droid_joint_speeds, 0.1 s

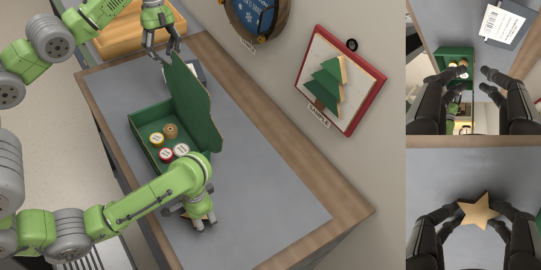R joints 10 -22 48 91 124 144 24, 433 -253 26, 10 0 -99, 0 100 0, 52, tips 18 -31 147, 18 37 146, -18 34 147, -18 -32 147. L joints 5 10 92 16 95 -165 -101, 552 163 239, 0 -31 -95, 100 -1 0, 23, tips 18 20 147, 18 -20 147, -18 -20 147, -18 20 147. Torso joints 677. Base. Camera 225 -576 904, 33 51 -80, 86 -51 3

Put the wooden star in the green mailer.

[-0.02, -0.09, 0.29, -0.04, -0.20, 0.31, -0.15, 0.72, 0.000, 0.036, -0.009, 0.000, -0.019, -0.004, 0.000, -0.052, -0.009, 0.000, 0.053, -0.009, 0.00, -0.01, 0.01, 0.00, 0.00, 0.00, 0.00, 0.81, 0.000, 0.000, 0.000, 0.000, 0.000, 0.000, 0.000, 0.000, 0.000, 0.000, 0.000, 0.000, 0.001, 0.000, 0.000, 0.00]
